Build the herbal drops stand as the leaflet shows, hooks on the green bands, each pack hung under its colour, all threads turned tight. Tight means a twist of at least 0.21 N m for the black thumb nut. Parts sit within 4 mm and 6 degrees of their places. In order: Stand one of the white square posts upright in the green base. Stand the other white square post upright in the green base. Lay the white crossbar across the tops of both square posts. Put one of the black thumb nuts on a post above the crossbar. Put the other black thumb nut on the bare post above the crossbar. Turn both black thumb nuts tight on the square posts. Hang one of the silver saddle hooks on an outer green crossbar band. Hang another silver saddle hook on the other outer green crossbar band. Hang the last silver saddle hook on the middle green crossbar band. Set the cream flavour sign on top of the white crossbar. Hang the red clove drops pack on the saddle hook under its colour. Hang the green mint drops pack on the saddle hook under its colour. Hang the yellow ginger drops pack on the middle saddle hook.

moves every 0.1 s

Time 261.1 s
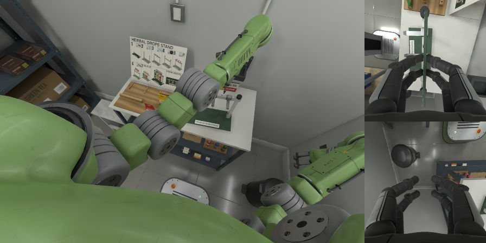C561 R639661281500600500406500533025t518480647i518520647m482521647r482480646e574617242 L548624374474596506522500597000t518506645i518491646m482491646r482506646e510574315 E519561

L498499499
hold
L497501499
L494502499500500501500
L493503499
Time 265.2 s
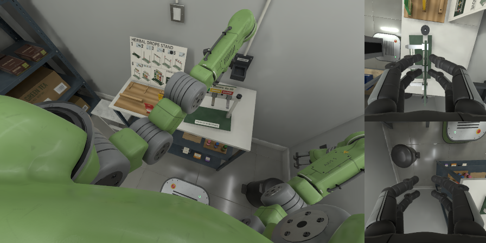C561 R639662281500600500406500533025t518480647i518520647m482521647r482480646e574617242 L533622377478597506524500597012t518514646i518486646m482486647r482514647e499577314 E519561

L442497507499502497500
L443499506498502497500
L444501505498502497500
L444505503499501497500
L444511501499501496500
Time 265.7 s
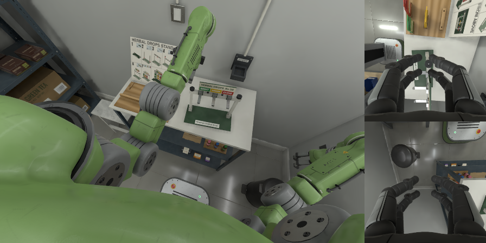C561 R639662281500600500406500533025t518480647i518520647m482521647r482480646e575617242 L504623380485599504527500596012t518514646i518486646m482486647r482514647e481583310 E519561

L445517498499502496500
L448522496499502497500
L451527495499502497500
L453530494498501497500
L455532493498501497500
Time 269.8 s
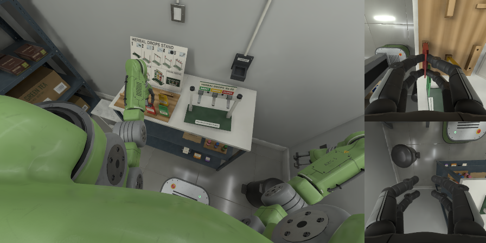C561 R639661281500600500406500533025t518480647i518520647m482521647r482480646e575617242 L449664373500600500533500594000t518507646i518493646m482493647r482507647e454610296 E519561

L508466501510499497500
L518463501518498493500
L528463499519498493500
L536466494511499496500
L541472490501499499500
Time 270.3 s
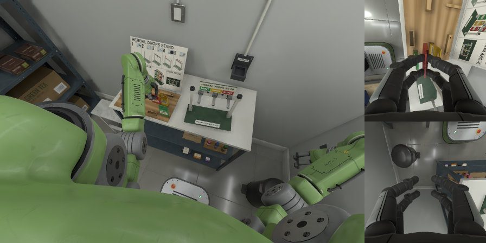C561 R640661281500600500406500533025t518480647i518520647m482521647r482480646e575617243 L460646374507597524530475592000t518507646i518493646m482493647r482507647e457611286 E519561

L544478489495499501500
L546482488492499501500
L546485486492499502500
L546489483493498502500
L546492480495499501500
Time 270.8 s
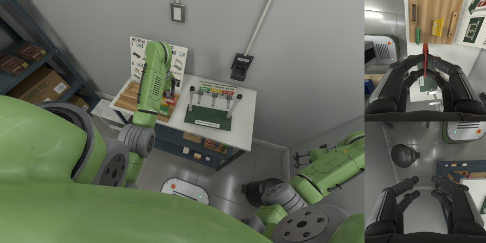C561 R639661281500600499406500533025t518480647i518520647m482521647r482480646e575617242 L484637366504599514528486595000t518507646i518493646m482493647r482507647e464603288 E519561

L546496479496499500500
L546500479497499500500
L546502480498499500500
L546504480499499500500
L546505481499499499500
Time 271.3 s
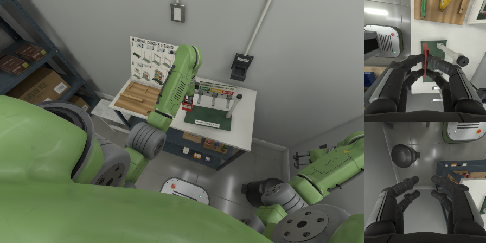C561 R639661281500600500406500533025t518480647i518520647m482521647r482480646e575617242 L509637356502600509526490596000t518507646i518493646m482493647r482507647e472603287 E519561

L546506481498499499500
L546505482498499500500
L546505483498499500500
L547505483497499500500
L547506483497498500500
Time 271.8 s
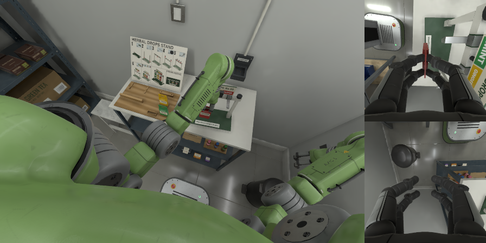C561 R639661281500600500406500533025t518480647i518520647m482521647r482480646e575617242 L534641347501600505524495597000t518507646i518493646m482493647r482507647e484603290 E519561

L547506484497498500500
L546506485497499500500
L541506491497499499500
L532508504
L521509515499500499500
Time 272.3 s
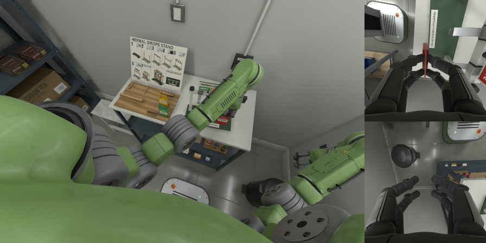C561 R639661281500600500406500533025t518480647i518520647m482521647r482480646e574617242 L557645342499600500522500598000t518507646i518493646m482493647r482507647e499602295 E519561

L512508520
L505506517
hold
L497500502
hold
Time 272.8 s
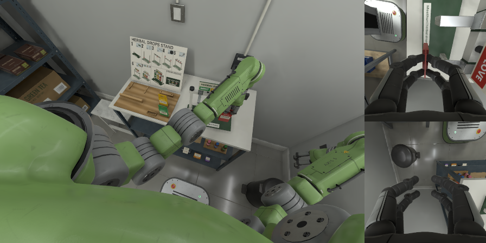C561 R639661281500600500406500533025t518480647i518520647m482521647r482480646e574617242 L561648348500600500522500597000t518507646i518493646m482493647r482507647e503601299 E519561

hold
hold
hold
L499499501
L498499501
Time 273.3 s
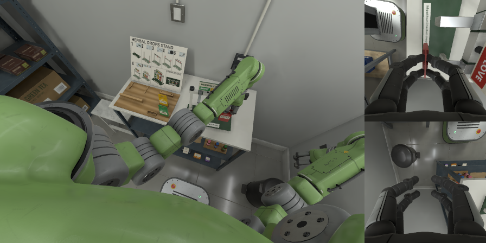C561 R639661281500600500406500533025t518480647i518520647m482521647r482480646e574617242 L561648348500600500522500597000t518507646i518493646m482493647r482507647e503601299 E519561

hold
hold
hold
L500499503
L500499507
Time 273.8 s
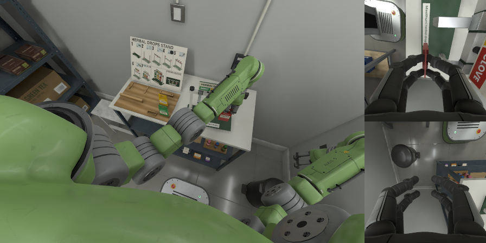C561 R639661281500600500406500533025t518480647i518520647m482521647r482480646e575617242 L561648350500600500522500597000t518507646i518493646m482493647r482507647e503601300 E519561

L500499509501499499500
L500500508502499499500
L500500507503500499500
L500500506503500499500
L500500504504500499500
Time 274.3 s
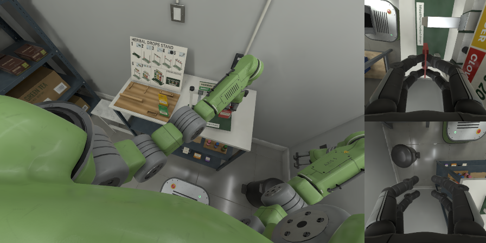C561 R639661281500600500406500533025t518480647i518520647m482521647r482480646e574617242 L562648354501600504521496598000t518507646i518493646m482493647r482507647e504601301 E519561

L499500504505500499500
L499501503506500499500
L499500502507500498500
L499500501507500498500
L499499502508500498500
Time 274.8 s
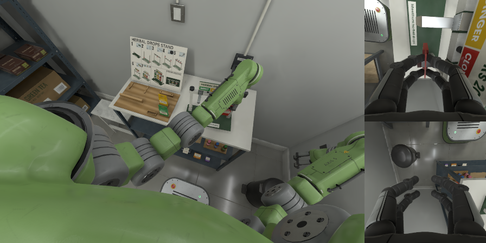C561 R639661281500600500406500533025t518480647i518520647m482521647r482480646e574617242 L562649356504599515521485596000t518507646i518493646m482493647r482507647e502605298 E519561

L499500502508500498500
L499500502507500498500
L499499503507500499500
L500499503507500499500
L500501502507500498500e496505492
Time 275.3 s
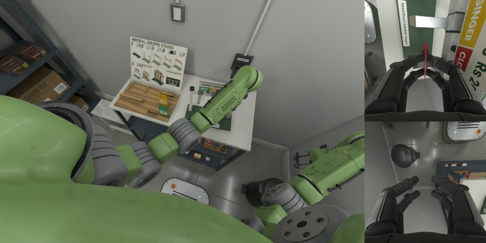C561 R639661281500600500406500533025t518480647i518520647m482521647r482480646e575617242 L562649358506596528521472594000t518507646i518493646m482493647r482507647e500609295 E519561

Re501503501 L499500502508500498500e497501495
L498501501507500498500
L498502501506500498500
hold
hold
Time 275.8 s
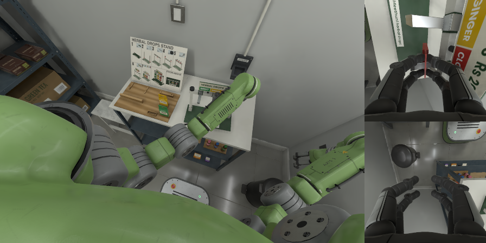C561 R639662281500600500406500533025t518480647i518520647m482521647r482480646e575618243 L563650359509593537520462591000t518507646i518493646m482493647r482507647e498613291 E519561

hold
L500499500
L500499501
hold
hold
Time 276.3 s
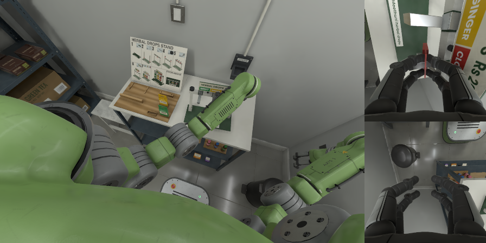C561 R639662281500600500406500533025t518480647i518520647m482521647r482480646e575618242 L563650360509593536520462591000t518507646i518493646m482493647r482507647e498612292 E519561

hold
hold
hold
L499499498
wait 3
Lt500496499i500506498m500507497r500493497
